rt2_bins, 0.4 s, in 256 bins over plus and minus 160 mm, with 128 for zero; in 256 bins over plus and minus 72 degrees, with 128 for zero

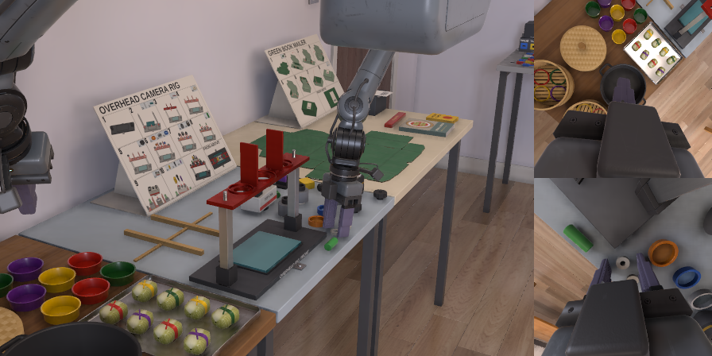R 253 -355 795, 6 10 -99, 87 -50 0, 48. L 376 421 1118, 33 -46 -83, -81 -59 0, 0. Base. Camera -333 1011 1480, 46 -81 -35, -87 -49 0

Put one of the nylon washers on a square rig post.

0 128 128 128 128 128 128 207 128 128 128 128 128 128 254 128 128 128
